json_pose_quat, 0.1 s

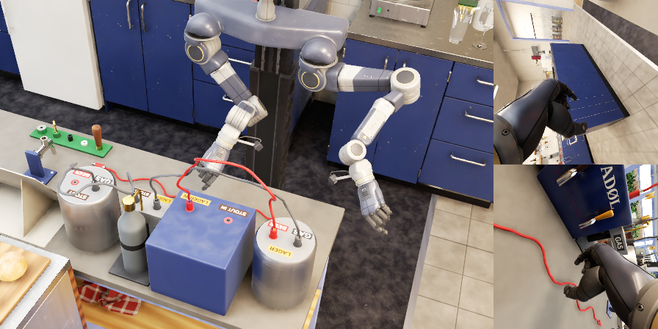R 457 -31 93, 2 -40 -92, 100 9 -1, 34, tips 15 13 125, 15 80 126, 6 43 74, -10 40 66, -21 39 59. L 473 562 143, -7 72 -70, -100 -10 -1, 34, tips 15 -13 124, 15 -81 125, 6 -44 74, -10 -40 66, -21 -39 60. Base. Camera 1795 556 1488, -70 -24 -67, -35 94 3
{"right": {"position": [0.457, -0.031, 0.093], "rotation": [0.147, 0.660, 0.722, -0.144], "gripper": 0.034, "thumb": [0.015, 0.013, 0.125], "index": [0.015, 0.080, 0.126], "middle": [0.006, 0.043, 0.074], "ring": [-0.010, 0.040, 0.066], "little": [-0.021, 0.039, 0.059]}, "left": {"position": [0.473, 0.562, 0.143], "rotation": [0.265, -0.683, 0.617, 0.287], "gripper": 0.034, "thumb": [0.015, -0.013, 0.124], "index": [0.015, -0.081, 0.125], "middle": [0.006, -0.044, 0.074], "ring": [-0.010, -0.040, 0.066], "little": [-0.021, -0.039, 0.060]}, "base": [0.000, 0.000, 0.000]}

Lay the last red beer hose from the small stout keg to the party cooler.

{"right": {"position": [0.456, -0.083, 0.098], "rotation": [0.164, 0.663, 0.712, -0.163], "thumb": [0.015, 0.013, 0.124], "ring": [-0.010, 0.040, 0.065]}, "left": {"position": [0.472, 0.521, 0.135], "rotation": [0.262, -0.687, 0.612, 0.290], "ring": [-0.010, -0.040, 0.065], "little": [-0.021, -0.040, 0.059]}}
